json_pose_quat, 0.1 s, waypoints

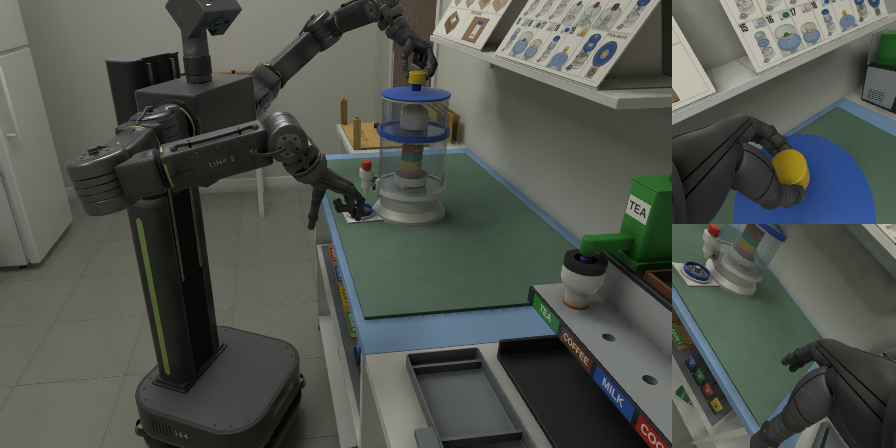R 501 -262 192, 0 1 -100, 67 74 0, 81, tips 13 -7 104, 20 86 105, 5 86 105, -9 34 55, -18 33 50. L 542 223 383, 10 -41 -90, -95 -30 3, 35, tips 12 -15 105, 20 -63 105, 5 -64 105, -9 -36 47, -18 -35 43. Base. Camera 814 -1079 603, -32 84 -43, 94 35 -1
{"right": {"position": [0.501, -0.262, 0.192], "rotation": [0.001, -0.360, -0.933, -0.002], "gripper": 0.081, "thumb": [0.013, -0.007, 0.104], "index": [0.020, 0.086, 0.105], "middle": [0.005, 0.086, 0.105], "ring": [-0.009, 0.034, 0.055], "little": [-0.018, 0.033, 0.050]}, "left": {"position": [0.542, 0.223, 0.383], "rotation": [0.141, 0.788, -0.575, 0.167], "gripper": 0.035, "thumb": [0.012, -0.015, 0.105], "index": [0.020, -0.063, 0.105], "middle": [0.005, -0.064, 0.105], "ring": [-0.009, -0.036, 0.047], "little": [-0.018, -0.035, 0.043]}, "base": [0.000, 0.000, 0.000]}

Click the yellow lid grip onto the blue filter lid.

{"right": {"rotation": [0.000, -0.359, -0.933, 0.000], "gripper": 0.080, "thumb": [0.013, -0.008, 0.105], "index": [0.020, 0.085, 0.105], "little": [-0.017, 0.033, 0.049]}, "left": {"position": [0.542, 0.223, 0.376], "gripper": 0.021, "thumb": [0.013, -0.032, 0.101], "index": [0.018, -0.055, 0.104], "middle": [0.005, -0.055, 0.103], "little": [-0.018, -0.034, 0.044]}}
